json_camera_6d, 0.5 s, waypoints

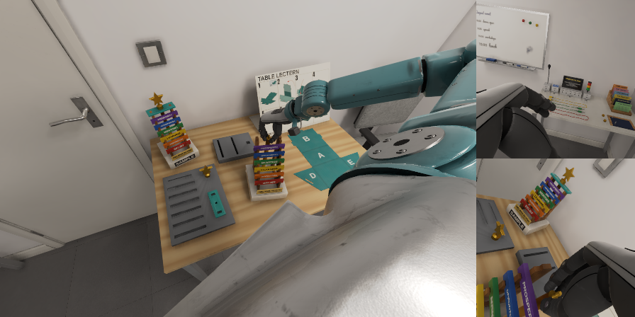R 107 -70 647, 0 63 77, -75 -52 42, 8, tips 15 36 124, 21 57 125, 4 59 125. L -593 193 16, -61 5 79, 63 -57 52, 96, tips 15 12 123, 21 -106 124, 4 -106 125. Base. Head -42 51. Camera 1479, 0 -63 -77
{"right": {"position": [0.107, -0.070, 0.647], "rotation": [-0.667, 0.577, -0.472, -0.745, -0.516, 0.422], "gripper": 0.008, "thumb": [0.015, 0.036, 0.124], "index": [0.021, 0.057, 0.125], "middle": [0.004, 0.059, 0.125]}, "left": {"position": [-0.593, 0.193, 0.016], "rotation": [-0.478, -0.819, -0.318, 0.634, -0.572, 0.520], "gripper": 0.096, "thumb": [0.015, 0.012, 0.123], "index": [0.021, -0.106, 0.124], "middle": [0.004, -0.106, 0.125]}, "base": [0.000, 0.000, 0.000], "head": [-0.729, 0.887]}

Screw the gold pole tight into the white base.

{"right": {"position": [0.106, -0.072, 0.648], "rotation": [-0.999, -0.032, 0.025, 0.040, -0.772, 0.634], "gripper": 0.000, "thumb": [0.017, 0.047, 0.120], "index": [0.020, 0.049, 0.122], "middle": [0.004, 0.055, 0.123]}, "left": {"position": [-0.593, 0.193, 0.016], "rotation": [-0.478, -0.819, -0.318, 0.634, -0.572, 0.520], "gripper": 0.096, "thumb": [0.015, 0.012, 0.123], "index": [0.021, -0.106, 0.124], "middle": [0.004, -0.106, 0.125]}, "base": [0.000, 0.000, 0.000], "head": [-0.729, 0.887]}
